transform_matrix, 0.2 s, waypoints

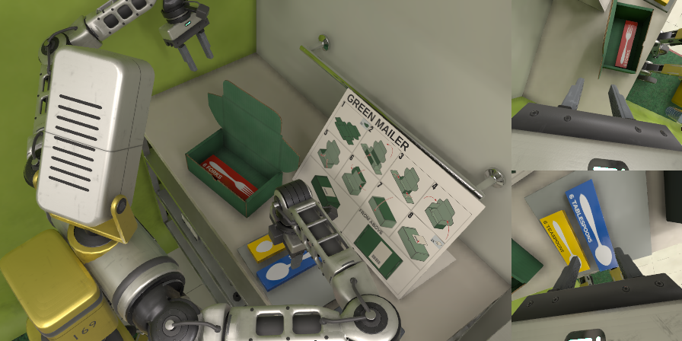R 363 -162 87, 1 0 -100, -32 -95 -1, 64. L 498 309 279, 15 -33 -93, -99 -7 -14, 46. Base. Camera -44 -507 1036, 42 47 -78, 74 -67 0
right matrix: 0.949 -0.316 0.012 0.363 -0.316 -0.949 0.004 -0.162 0.010 -0.008 -1.000 0.087; gripper: 0.064
left matrix: 0.020 -0.988 0.153 0.498 -0.941 -0.071 -0.332 0.309 0.339 -0.137 -0.931 0.279; gripper: 0.046
base: 0.000 0.000 0.000

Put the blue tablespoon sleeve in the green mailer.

right matrix: 0.980 -0.198 0.006 0.352 -0.198 -0.980 -0.001 -0.168 0.006 0.000 -1.000 0.080
left matrix: 0.020 -0.988 0.153 0.498 -0.941 -0.071 -0.332 0.309 0.338 -0.137 -0.931 0.279
